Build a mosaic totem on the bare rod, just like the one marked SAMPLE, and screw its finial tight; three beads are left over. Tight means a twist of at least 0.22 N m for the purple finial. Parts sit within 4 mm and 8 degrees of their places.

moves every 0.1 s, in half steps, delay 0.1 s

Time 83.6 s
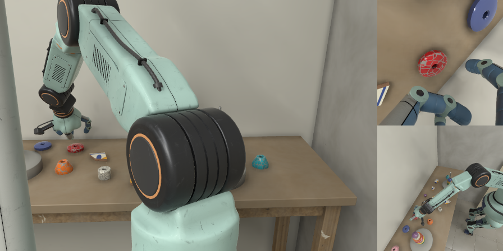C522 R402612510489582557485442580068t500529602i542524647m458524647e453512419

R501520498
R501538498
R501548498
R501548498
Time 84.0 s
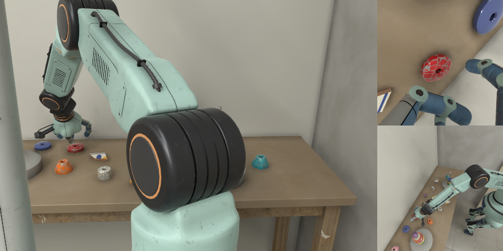C522 R402617510489582556485442580068t500529602i542524647m458524647e452516420

R501536498
R501524498
R500512500
hold
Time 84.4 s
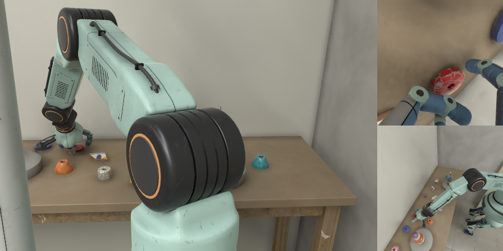C522 R402625509489582557485442580068t500529602i542524647m458524647e451519421

hold
hold
Ri491495500m508495500
Ri495497503m507496502
Ri495497503m505497503
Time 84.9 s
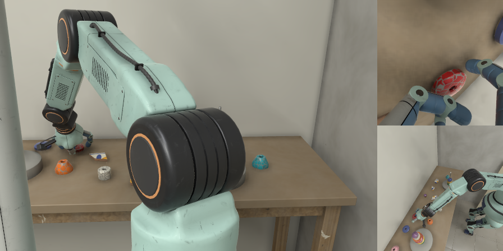C522 R402625509489582557485442580063t500529602i539522647m461523647e451519421

Ri495497502m505497502
Ri493496501m507496501
Ri492496501m508496501
Ri493496501
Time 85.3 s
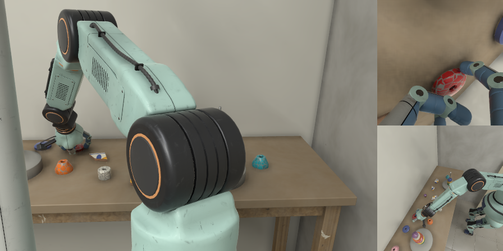C522 R402625509489582557485442580056t500529602i534519650m465520650e451519421

Ri492496501m508497501
Ri490496500m510497500
Ri490496499
hold
hold
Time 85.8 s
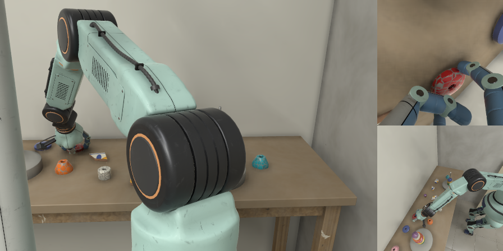C522 R402624509489582557485442580054t500529602i533518652m466519652e451519421

R508476498498502499500
R520446497498508499500
R550426492496518499500
R580424482491530498500
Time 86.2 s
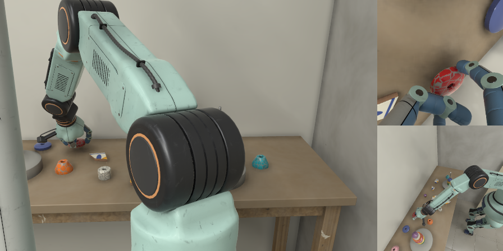C522 R408615508493583556490444582053t500529602i533516652m466518652e454510419

R607428476489542498500
R625434472491548496500
R630438468491552496500
R632438468493554496500
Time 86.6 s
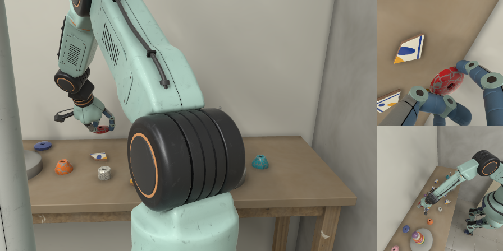C522 R434600502512586549518449584054t500529602i533516652m466518652e464494414

R634438465495554495500
R633440463497554497500
R635440461499556496500
R632442459499556496500
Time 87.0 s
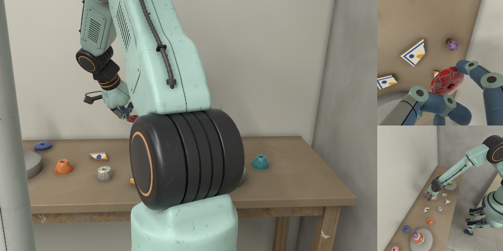C522 R463587494531587539550450571053t500529602i533516652m466518652e476481407

R630444458501556496500
R629444456501556496500
R630442452502558493500
R628444450504558493500
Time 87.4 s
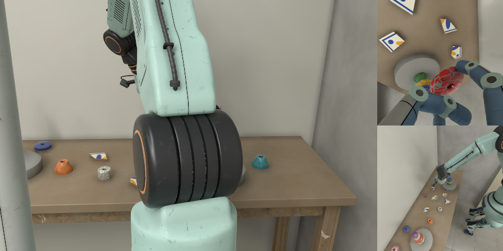C522 R492575483546585524573448544053t500529602i533516652m466518652e486473400

R619450448505556495500
R607460449505552495500
R579478462502540493500
R550492476501526496500
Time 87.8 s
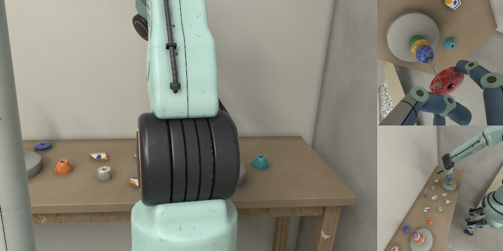C522 R515566472554583508582445513053t500529602i533516652m466518652e494468395

R524500488501512498500
hold
R500500500500502498500
hold
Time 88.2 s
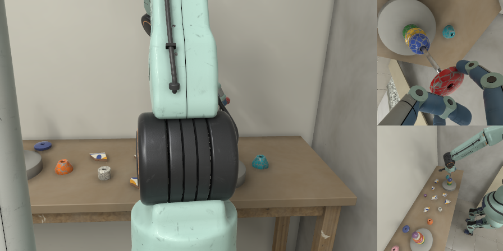C522 R518566471556583506582444508053t500529602i533516652m466518652e495468395

hold
R502506500
R502514500500498500500
R502518500
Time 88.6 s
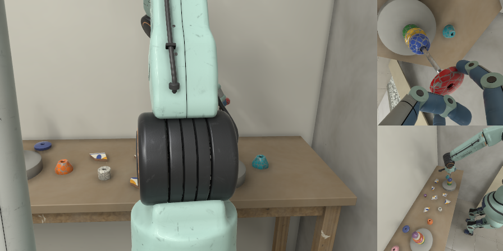C522 R518568471556583506582444509053t500529602i533516652m466518652e494469396

R500522500
R500534500
R500546500
R500560500
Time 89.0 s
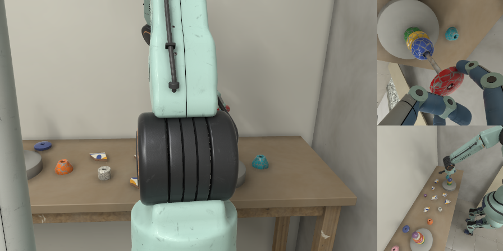C522 R518575471556583506582444509053t500529602i533516652m465518652e494471399

R500568500
R500562498
R500552498
R500534498
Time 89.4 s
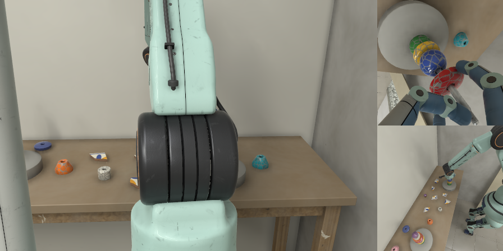C522 R518589471556583506582444509053t500529602i533515652m465518652e493476406

R500518500
hold
hold
hold
